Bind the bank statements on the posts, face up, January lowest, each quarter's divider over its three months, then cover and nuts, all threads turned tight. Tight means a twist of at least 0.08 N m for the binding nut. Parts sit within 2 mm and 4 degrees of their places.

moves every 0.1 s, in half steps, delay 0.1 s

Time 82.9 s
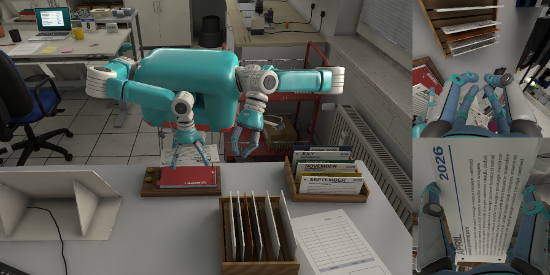C535 R477681471504600496566500575126t500418617i582500617m500582618r418500617e406612489 L520643429472582451569482430017t500515623i515500623m500485623r485500623e597614490

R494528504504504504500i487498506m499486506r517498507 L499496474518438511500e459488464
R498512502i487498506m499486506r517498507 L497496474520438511500e454492462
Ri487498506m499486506r517498507 L497500472520440509500e452496462
Ri486498506m499486506r517498507 L499502470522440509500e453494466
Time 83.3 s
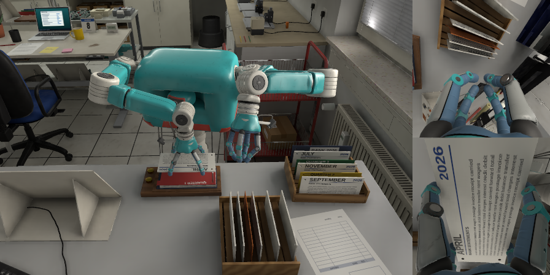C535 R475688472501600500570499571126t500418617i582500617m500582618r418500617e407616488 L520642423486587452593495463017t500515623i515500623m500485623r485500623e588612482

Ri486498506m499486506r517498507 L499516472522440511500
R500498502i486498506m499486506r517498507 L499536472524442511500
Ri487498506m499486506r517498507 L501562470524442511500
Ri487498506m499486506r517498507 L501580470524444509500
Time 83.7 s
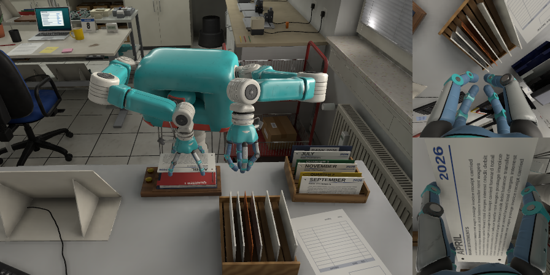C535 R475688472501600500570500571126t500418617i581500618m500582618r418500617e407616488 L519647416500595467599505513017t500515623i515500623m500485623r485500623e577612474

Ri486498506m499486506r517498507 L501566478520458507500
Ri486498506m499486506r517498507 L500540488512476506500
Ri486498506m499486506r517498507 L500522494506486504500
Ri486498506m499486506r517498507 L500520496506486502500
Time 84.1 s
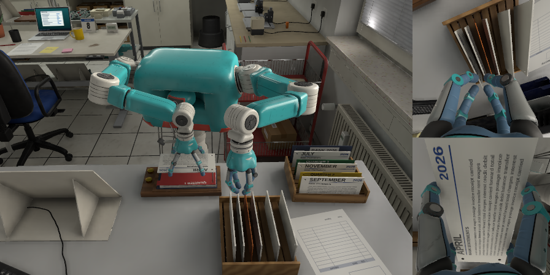C535 R475689472501600500570499571126t500418617i582500618m500582618r418500617e407616488 L519662411503598483589505545017t500515623i515500623m500485623r485500623e570619469

Rt500509504i486498506m499486506r517498507 L500522494506486502500
Ri486498506m499486506r517498507 L500522494506488502500
Ri486498506r517498507 L496524496508490504500e484476499
Ri486498506r517498507 L496524496508486504500e476438505
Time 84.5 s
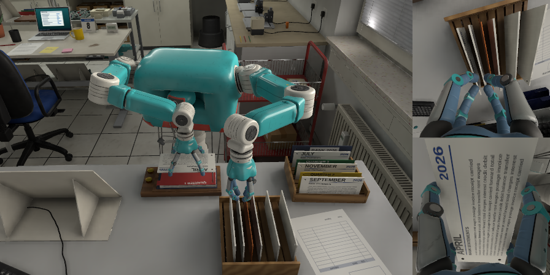C535 R475688472501600500570500571126t500418617i581500618m500582618r418500617e407616488 L519667409503599488584504554017t500515623i515500623m500485623r485500623e568621468

Ri486498506r517498507 L502528488508478504500e462434504
Ri486498506r517498507 L505540484512472506500e454468494
Ri486498506r517498507 L505538486512476506500e461498488
Ri486498506r517498507 L502520494506488502500e480502493
